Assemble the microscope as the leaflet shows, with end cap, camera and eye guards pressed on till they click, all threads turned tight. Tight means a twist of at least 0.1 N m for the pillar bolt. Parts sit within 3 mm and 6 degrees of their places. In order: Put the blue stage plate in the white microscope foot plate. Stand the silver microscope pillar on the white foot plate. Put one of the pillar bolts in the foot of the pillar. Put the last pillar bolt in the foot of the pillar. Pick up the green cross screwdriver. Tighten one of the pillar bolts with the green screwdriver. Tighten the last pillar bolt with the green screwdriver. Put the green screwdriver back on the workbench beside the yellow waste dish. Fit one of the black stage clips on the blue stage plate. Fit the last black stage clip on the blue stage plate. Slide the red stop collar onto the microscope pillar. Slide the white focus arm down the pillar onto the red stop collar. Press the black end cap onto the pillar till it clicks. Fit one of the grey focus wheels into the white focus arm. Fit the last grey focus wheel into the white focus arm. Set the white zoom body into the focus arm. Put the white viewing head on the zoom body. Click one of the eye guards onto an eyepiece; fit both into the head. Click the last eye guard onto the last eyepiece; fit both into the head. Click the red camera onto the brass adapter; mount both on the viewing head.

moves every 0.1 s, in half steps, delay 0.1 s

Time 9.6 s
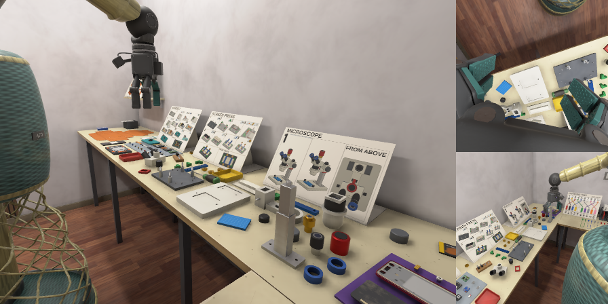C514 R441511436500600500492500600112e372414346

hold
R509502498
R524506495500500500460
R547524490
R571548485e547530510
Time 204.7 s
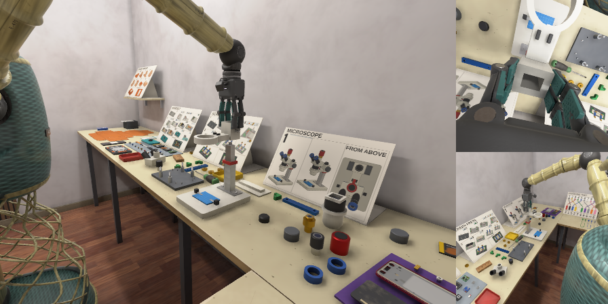C514 R505526465500600500434500575054e417424394

hold
hold
hold
hold
R498502501497502500500
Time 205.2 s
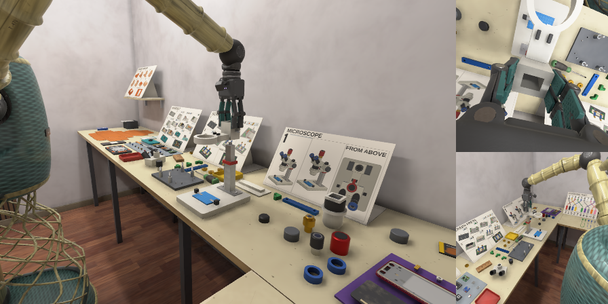C514 R504526465500600500434500575054e417424394

R498510501496502501500
R498518501
R498522501e510512500
R498524501
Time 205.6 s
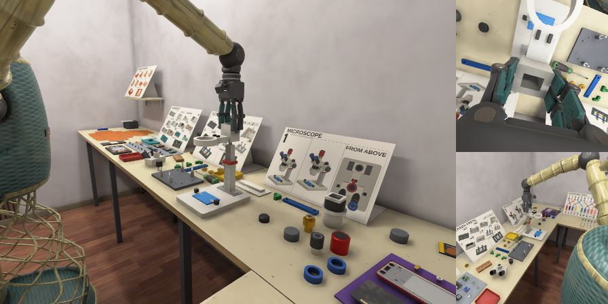C514 R504528465500600499434501575054e418424395

R497522500
R498512501
hold
hold
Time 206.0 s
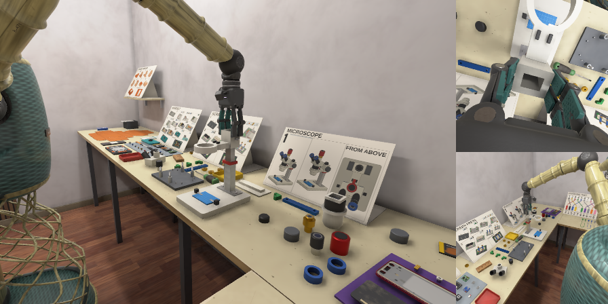C514 R505533465501600499434501575054e420426395

hold
R497514500
R497532500
R498548501
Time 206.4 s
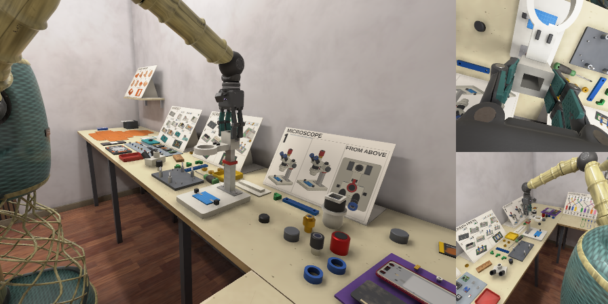C514 R504536465501600499434501575054e420426395

R498548501
R498538501
R497522500
R497506500
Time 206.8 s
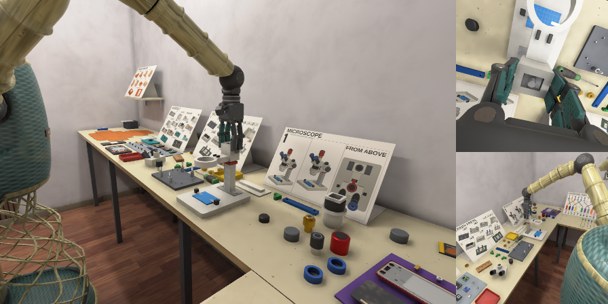C514 R505546465500600499434501575054e423430397

hold
hold
R497500500500500500510
R497498500
hold
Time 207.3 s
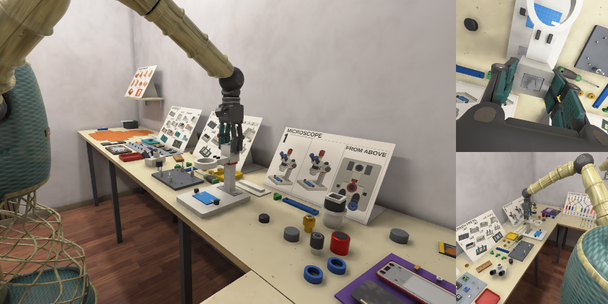C514 R504547465500600499434501575055e424430397

hold
R500500503
hold
hold
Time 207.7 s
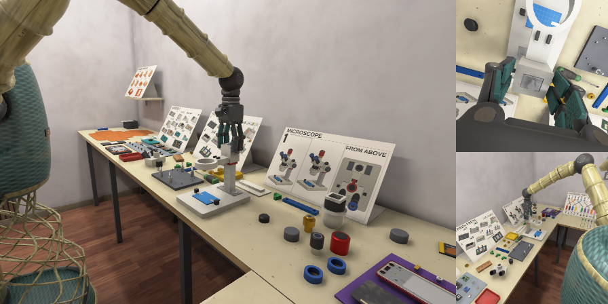C514 R504546465500600499434501575064e424430397

hold
R500478500e496496491
R499456498e488488487
R501452492e486486485
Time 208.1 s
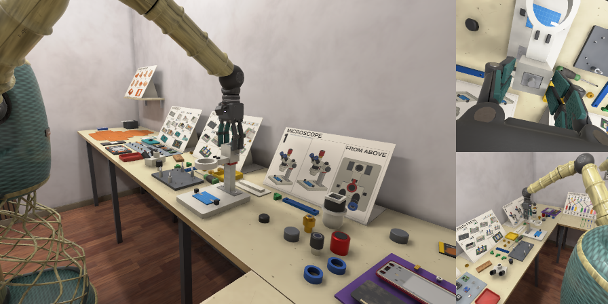C514 R505544465500600499434501575064e423430397

R507460480500500500484
R521474452
R532484426
R532496426
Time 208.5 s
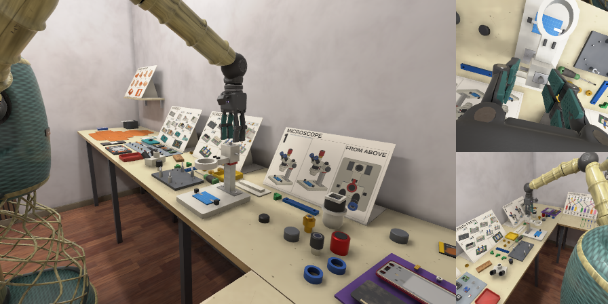C514 R507536458500600499434501575048e421428392

R529514439e508522464
R533544443e520534470
R541570437e528546474
R546586434
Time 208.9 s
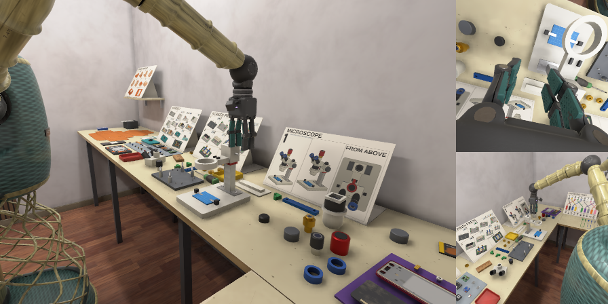C514 R514542444500600499434501575048e423433384

R547592435
R545594439
R543596443
R541600447e535572487
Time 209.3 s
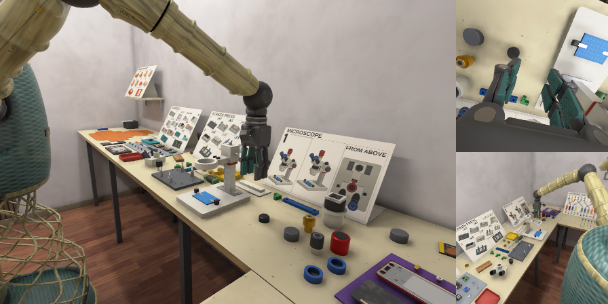C514 R524562430499600499434500575048e430445380

R535600454
R523580468502500499500
R513556480
R505528494
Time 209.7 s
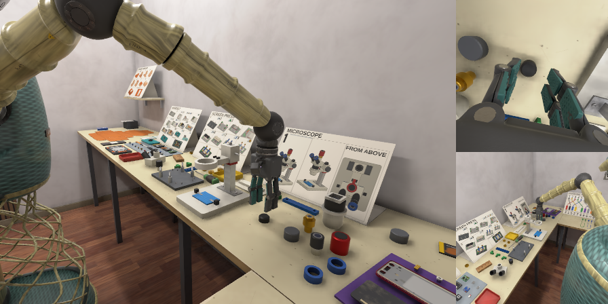C514 R531581421499600500434499575048e437459378

R502510499
hold
hold
hold
R501516502
